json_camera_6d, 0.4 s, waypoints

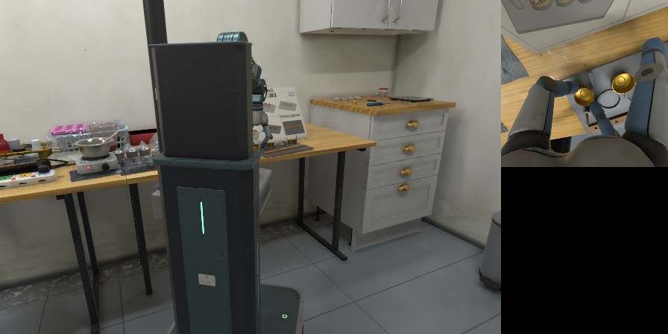R 32 -108 1495, 2 95 31, 81 16 -56, 35, tips 0 -27 157, 118 0 143, 0 27 157, -118 0 143. Base. Camera 391, -2 -95 -31
{"arm": {"position": [0.032, -0.108, 1.495], "rotation": [0.586, -0.259, 0.768, 0.810, 0.164, -0.563], "gripper": 0.035, "thumb": [0.000, -0.027, 0.157], "index": [0.118, 0.000, 0.143], "middle": [0.000, 0.027, 0.157], "ring": [-0.118, 0.000, 0.143]}, "base": [0.000, 0.000, 0.000]}

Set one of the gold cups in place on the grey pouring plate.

{"arm": {"position": [0.041, -0.119, 1.489], "rotation": [0.536, -0.268, 0.800, 0.844, 0.148, -0.516], "gripper": 0.020, "thumb": [0.000, -0.025, 0.156], "index": [0.112, 0.000, 0.147], "middle": [0.000, 0.023, 0.156], "ring": [-0.113, 0.000, 0.147]}, "base": [0.000, 0.000, 0.000]}
